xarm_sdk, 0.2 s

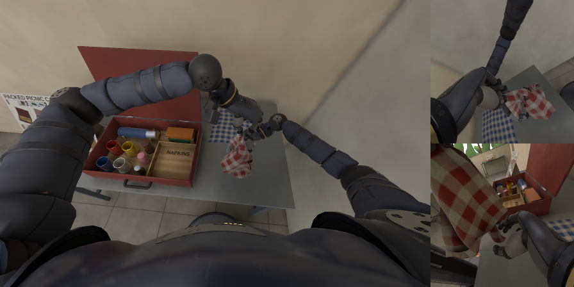R 391 -112 168, -70 36 -61, 46 89 0, 40, tips 15 19 125, 23 75 126, 6 74 125, -10 40 66, -22 39 59. L 381 -113 357, -1 -7 -100, 12 99 -7, 0, tips 14 -37 124, 24 -48 125, 6 -49 125, -10 -43 56, -22 -42 51. Base. Head -3 58. Camera 119 -4 727, 53 -3 -85, -5 -100 0
right.set_servo_cartesian([390.6, -111.6, 168.3, -179.9, -52.1, 152.7])
right.set_gripper_position(355)
right.move_thumb(15.2, 19.2, 124.8)
right.move_index(23.3, 74.7, 125.9)
right.move_middle(6.5, 73.9, 125.5)
right.move_ring(-9.9, 40.4, 66.1)
right.move_little(-21.6, 39.1, 59.4)
left.set_servo_cartesian([381.2, -112.7, 357.5, -176.1, -0.1, 173.4])
left.set_gripper_position(0)
left.move_thumb(13.6, -36.8, 124.3)
left.move_index(23.7, -48.0, 124.9)
left.move_middle(5.8, -48.9, 125.3)
left.move_ring(-10.0, -42.7, 55.7)
left.move_little(-21.8, -41.6, 50.7)
base.move(0.0, 0.0, 0.0)
head.move(-3.0, 58.1)

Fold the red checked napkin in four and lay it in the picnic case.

right.set_servo_cartesian([390.3, -111.0, 168.4, -179.8, -52.3, 152.7])
right.set_gripper_position(272)
right.move_thumb(15.2, 24.2, 124.8)
right.move_index(23.3, 67.7, 125.9)
right.move_middle(6.5, 68.9, 125.5)
right.move_ring(-10.0, 40.4, 66.2)
right.move_little(-21.4, 39.2, 59.4)
left.set_servo_cartesian([381.3, -112.7, 357.3, -176.1, -0.1, 173.4])
left.set_gripper_position(4)
left.move_thumb(19.9, -71.8, 106.9)
left.move_index(18.0, -31.6, 116.4)
left.move_middle(4.4, -32.3, 114.7)
left.move_ring(-10.5, -42.2, 56.1)
left.move_little(-21.3, -41.4, 51.3)
head.move(-3.0, 57.9)
